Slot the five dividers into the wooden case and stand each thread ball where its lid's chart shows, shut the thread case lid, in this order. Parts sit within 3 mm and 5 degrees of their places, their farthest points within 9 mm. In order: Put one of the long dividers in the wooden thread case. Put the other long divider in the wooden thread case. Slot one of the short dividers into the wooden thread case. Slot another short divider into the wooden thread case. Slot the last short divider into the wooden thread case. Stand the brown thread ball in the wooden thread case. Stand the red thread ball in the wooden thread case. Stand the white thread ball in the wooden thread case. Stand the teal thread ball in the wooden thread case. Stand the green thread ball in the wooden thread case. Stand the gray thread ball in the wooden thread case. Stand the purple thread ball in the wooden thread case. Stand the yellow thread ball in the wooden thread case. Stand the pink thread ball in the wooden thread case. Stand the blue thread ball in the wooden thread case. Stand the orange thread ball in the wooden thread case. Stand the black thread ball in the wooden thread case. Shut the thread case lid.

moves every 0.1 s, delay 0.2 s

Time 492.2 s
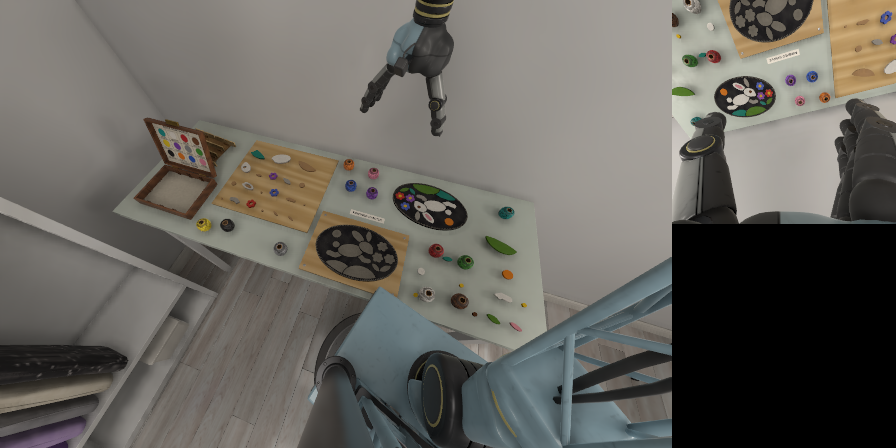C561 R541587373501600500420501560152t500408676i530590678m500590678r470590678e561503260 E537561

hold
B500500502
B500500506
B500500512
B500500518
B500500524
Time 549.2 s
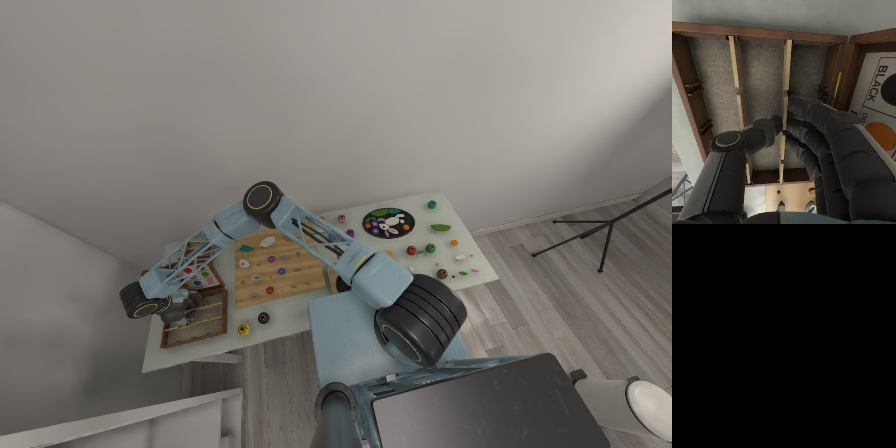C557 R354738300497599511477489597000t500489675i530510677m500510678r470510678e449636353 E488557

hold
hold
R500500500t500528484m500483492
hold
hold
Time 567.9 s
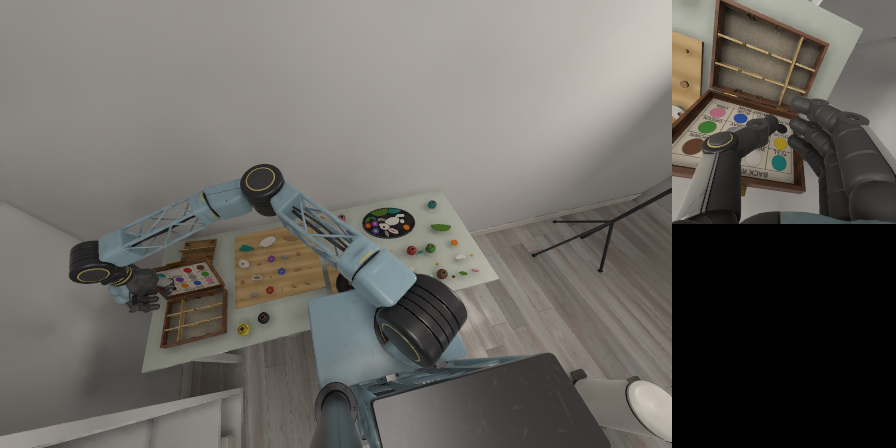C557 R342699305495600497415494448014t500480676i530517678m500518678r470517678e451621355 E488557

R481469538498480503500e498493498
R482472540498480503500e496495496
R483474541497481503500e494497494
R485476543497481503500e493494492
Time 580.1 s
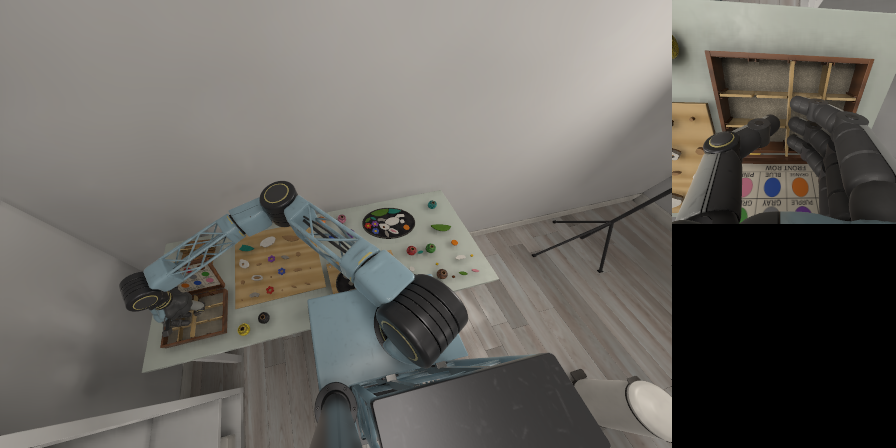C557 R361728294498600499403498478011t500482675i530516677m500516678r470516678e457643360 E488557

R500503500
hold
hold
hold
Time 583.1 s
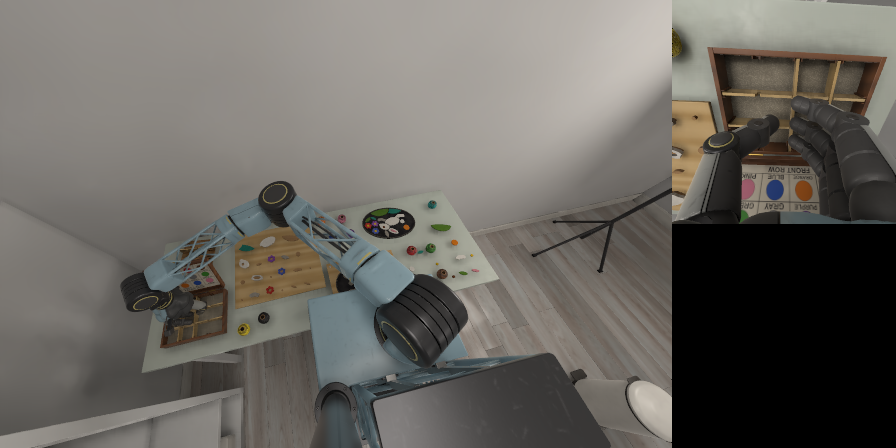C557 R361728296500600500403500476013t500482676i530517678m500518679r470518679e456642359 E488557

R492450526500484500500e504472507
R491451528500482500500e506474507
R490454529500481501500
R489457530500481501500e503478504
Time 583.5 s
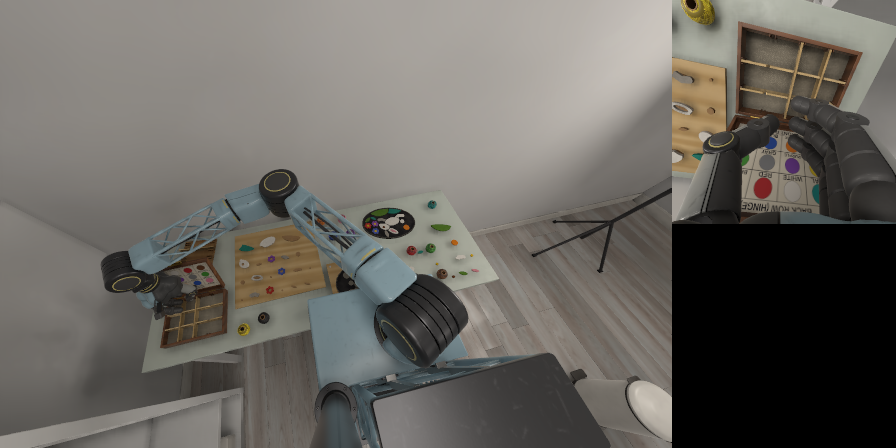C557 R358706305499600499410499456012t500482676i530517678m500517678r470518679e459629363 E488557

R488461532500481500500
R488465534500481500500
R486470537500481501500e502486501
R486477540500480501500e501492500
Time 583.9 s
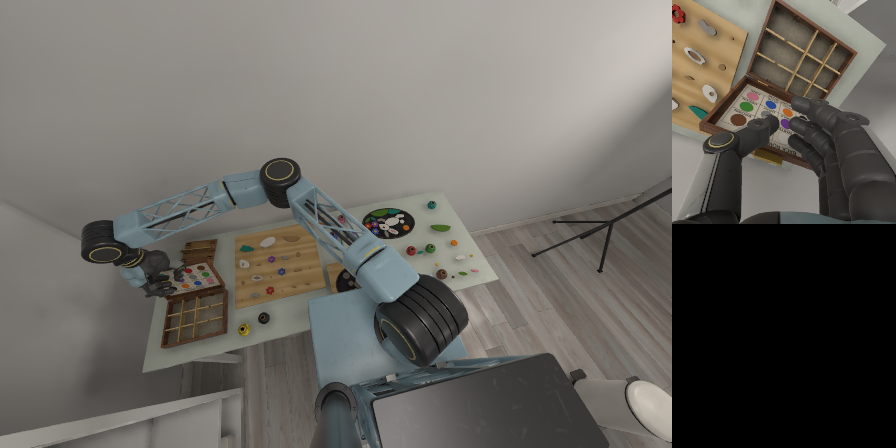C557 R354692316499600499423498436012t500482676i530517678m500517678r470518679e460623365 E488557

R485490543500480500500e499497498
R484500544500481500500e495501496
R484514541500481501500e495508496
R485524539500481501500e494515495
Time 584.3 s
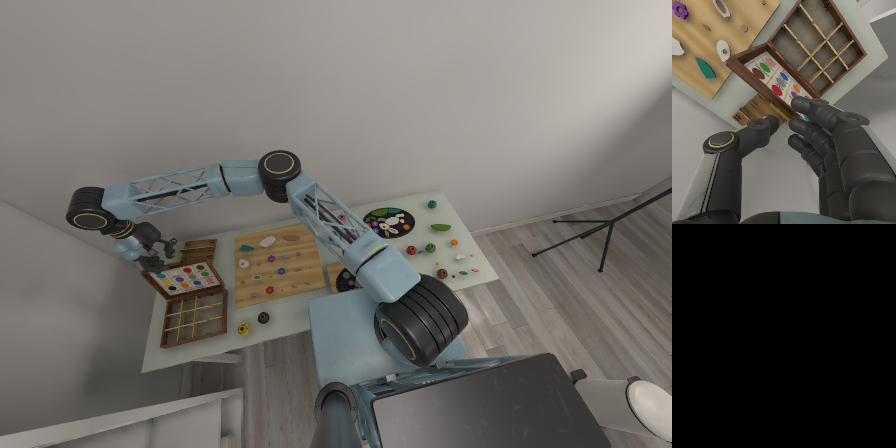C557 R348681333499600498444497417012t500482676i530517678m500517678r470518679e460618364 E488557

R487533536500480501500
R487538534501480501500
R488544531501481501500e491522490
R489547529501482501500e488524488
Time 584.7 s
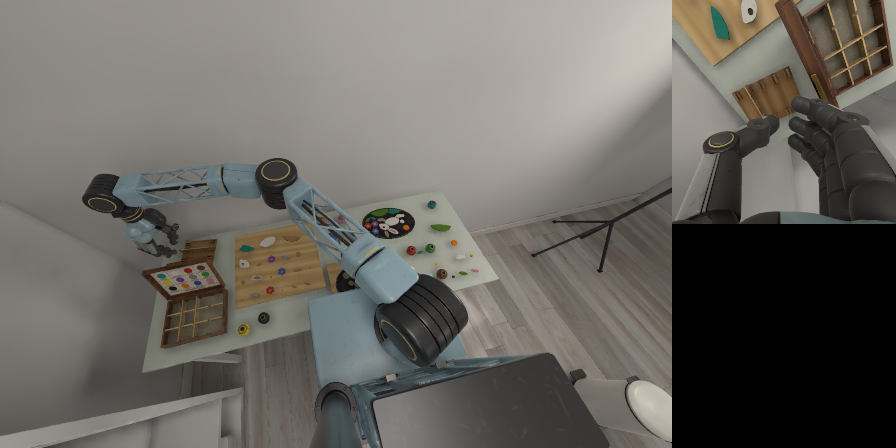C557 R342690349500600496469496405012t500482676i530517678m500517678r470518679e457624362 E488557

R490550528500482501500e489527486
R490549526500483501500e487524482
R492546522501487501500e485524481
R493540516501490501500
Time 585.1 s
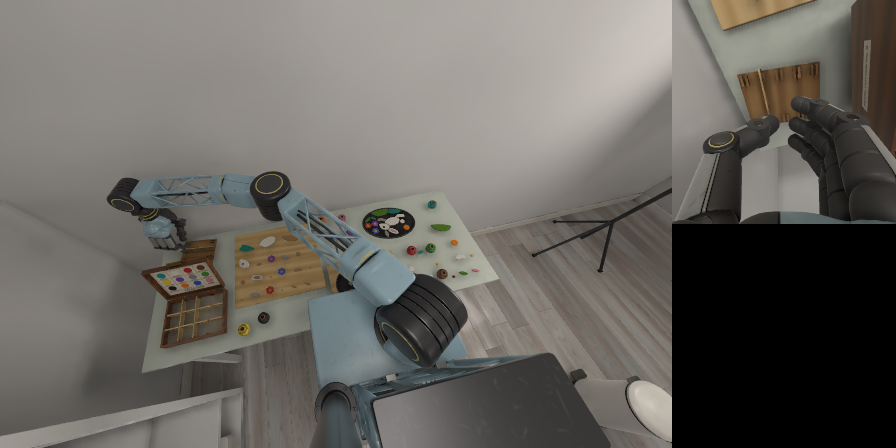C557 R337708362501600495495495400012t500482676i530517678m500517678r470518679e452632356 E488557

R496529509501494501500
R498520505
R499509502
hold
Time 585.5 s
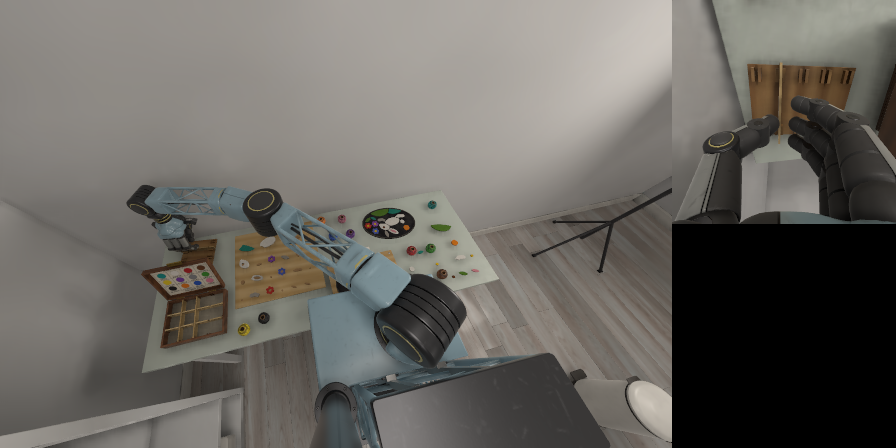C557 R335725369501600495511495401012t500482676i530517678m500517678r470517679e446641348 E488557

hold
hold
R500506500
R499513500
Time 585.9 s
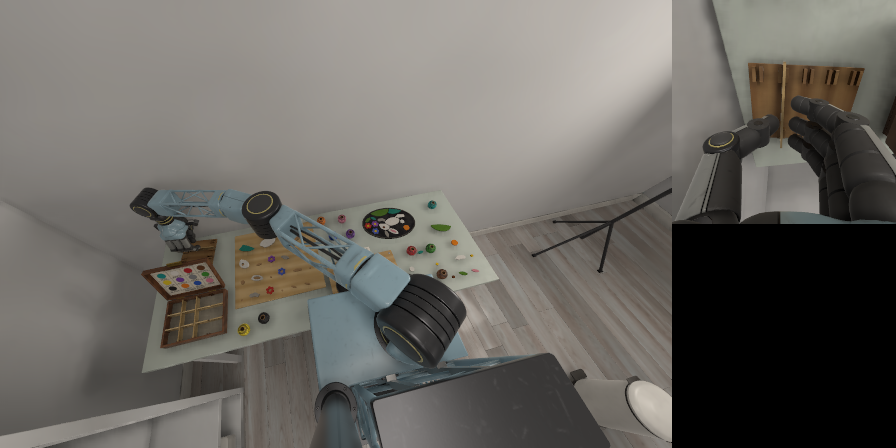C557 R335727369501600495511495401012t500482676i530517678m500517678r470517679e446642348 E488557

R499521500
R500524500
R500522500
R500515501
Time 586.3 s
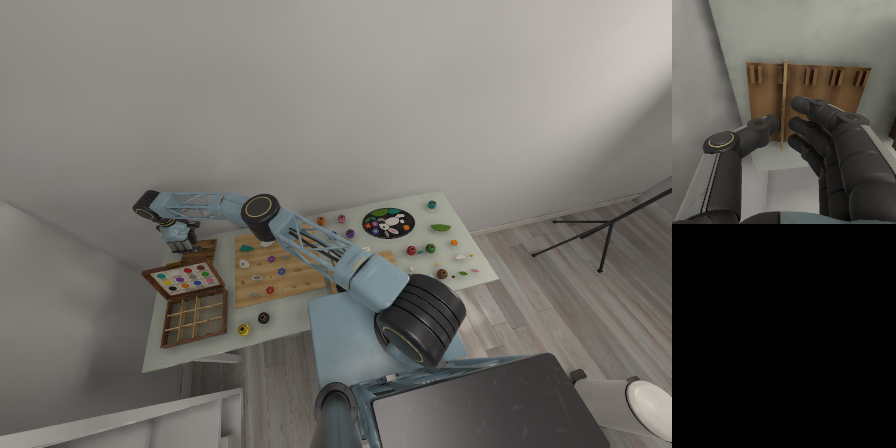C557 R334731370501600495511495401012t500482676i530517678m500517678r470517679e445644346 E488557

R500508500
hold
hold
hold
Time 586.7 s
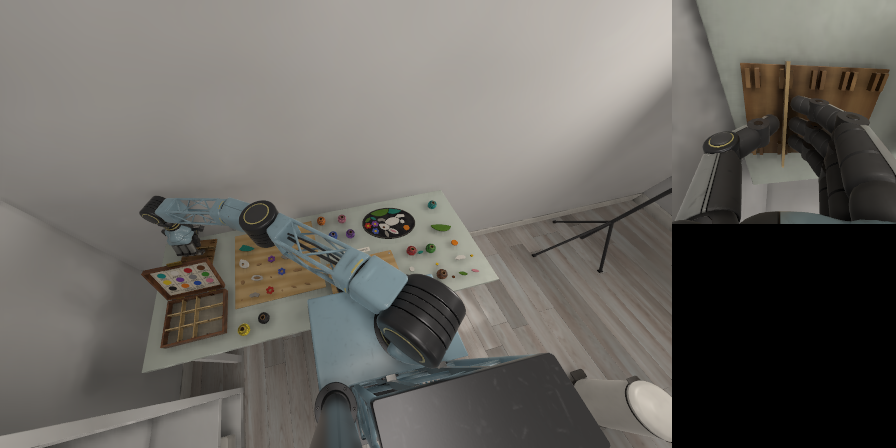C557 R334739370501600495511495401012t500482676i530517678m500517678r470517679e443647343 E488557

Rt500503500i500497500m500497500r500495499
Rt500504500i500495500m500496500r500494499
Rt500504500m500496500r500494499
Rt500504500i500495500m500495500r500495500
Rt500504500i500495500m500496500r500496500
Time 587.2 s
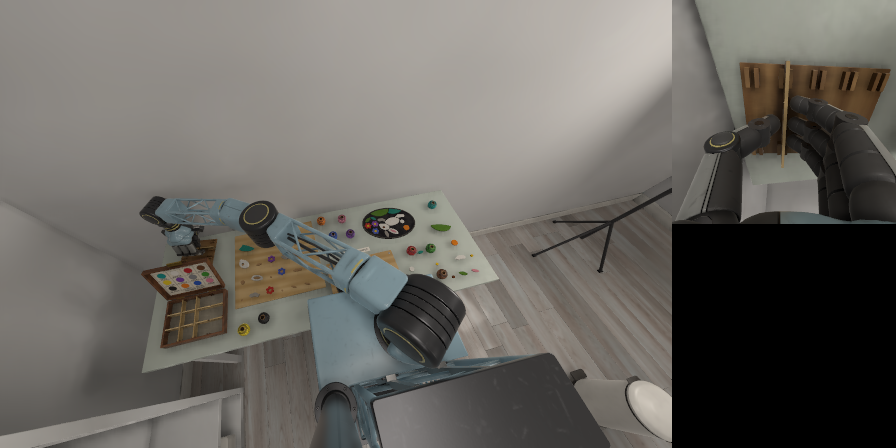C557 R334739370501600495511495401008t500483676i530515678m500515678r470514678e443647343 E488557

Rt500504500i500495500m500495500r500501500
Rt500501500i500500499m500499500r500499500
Rt500511494i500495497m500495497r500493497
Rt500522489i500489495m500489495r500487495
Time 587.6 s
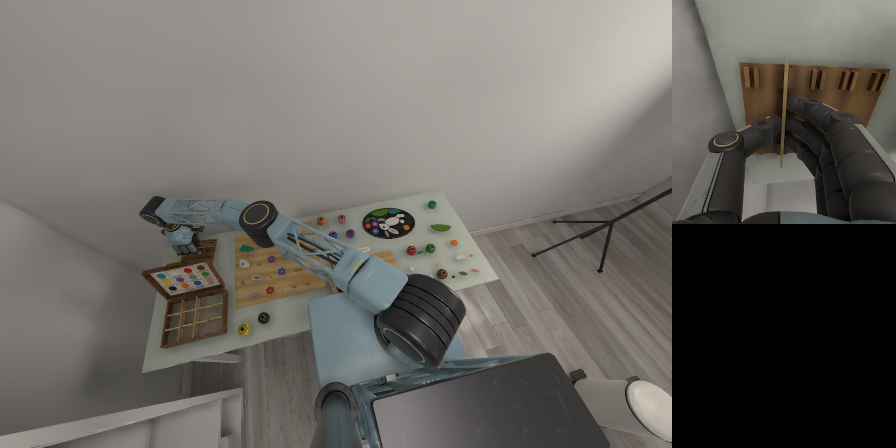C557 R334738370501600495511495401001t500486676i530510678m500511678r470511678e443647343 E488557

Rt500529483i500485493m500484492r500484492
Rr500484493
Ri500485494
Rt500526485r500484493
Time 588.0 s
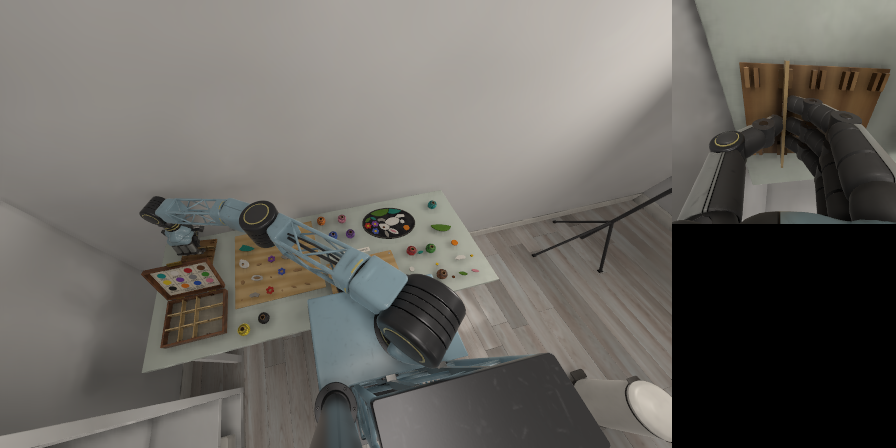C557 R334739370501600495511495401000t500489675i530510677m500510678r470510678e443647343 E488557

R501499498
R501499496
R501500493e504503505
R501500492e505504505
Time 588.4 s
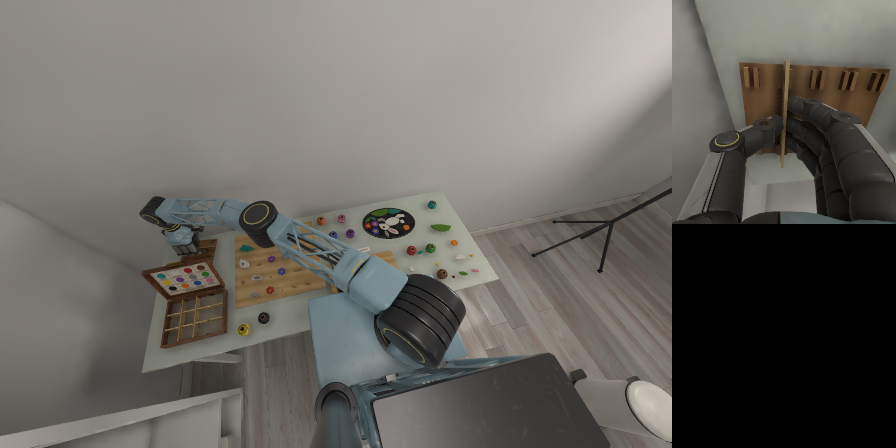C557 R334738369501600496511495401000t500489675i530509677m500510677r470510678e444647344 E488557

R502500491
R502499493
R501499494
R500495495
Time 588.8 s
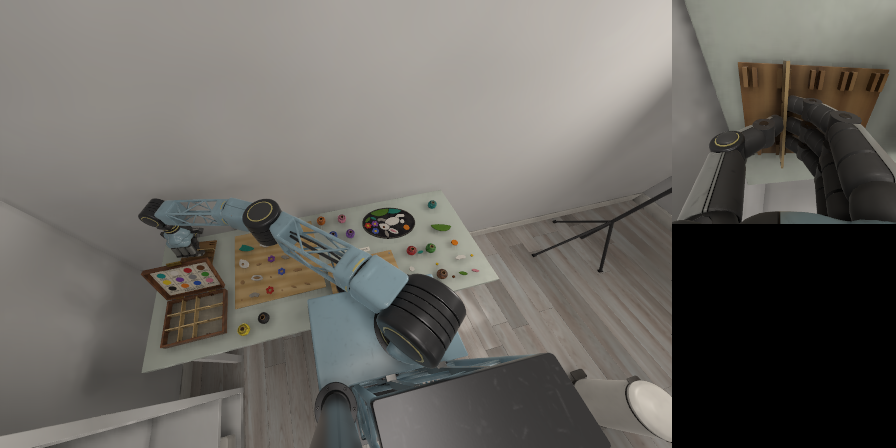C557 R335738366501600496511496401000t500489675i530510678m500510677r470510678e445648346 E488557

R500489498
R501477499500501500500
R503466499
R505456497500504500500e509480517
